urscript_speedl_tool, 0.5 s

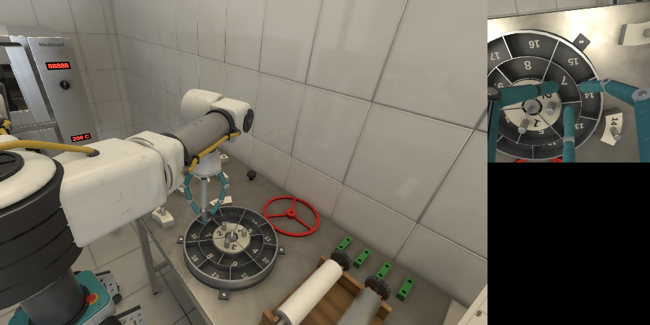R -73 452 475, -1 100 1, -9 -1 100, 31, tips 0 -22 200, 19 12 199, -19 11 199. Base. Camera 543, 4 51 86, 100 -7 0

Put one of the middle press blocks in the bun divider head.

speedl(in_tool([0.159, 0.229, 0.005, 0.02, 0.00, -1.05]), a=5)
rq_move(208)
set_thumb([0.000, -0.002, 0.000])
set_index([0.000, 0.000, 0.000])
set_middle([0.000, 0.000, 0.000])
set_base([0.000, 0.000, 0.000])
